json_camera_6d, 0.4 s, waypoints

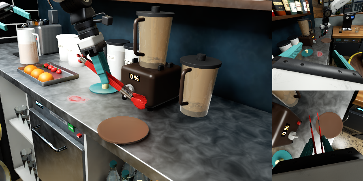R -98 -41 799, 32 90 30, -16 36 -92, 31. L -506 -294 1020, 85 42 -31, -51 58 -63, 110. Camera 1343, 4 -93 -37
{"right": {"position": [-0.098, -0.041, 0.799], "rotation": [0.934, -0.250, -0.256, -0.156, 0.360, -0.920], "gripper": 0.031}, "left": {"position": [-0.506, -0.294, 1.020], "rotation": [0.086, -0.698, -0.711, -0.512, 0.581, -0.633], "gripper": 0.110}}

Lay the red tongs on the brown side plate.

{"right": {"position": [-0.013, 0.017, 0.726], "rotation": [0.946, -0.192, -0.262, -0.180, 0.362, -0.915], "gripper": 0.031}, "left": {"position": [-0.505, -0.293, 1.019], "rotation": [0.085, -0.698, -0.711, -0.512, 0.582, -0.632], "gripper": 0.110}}
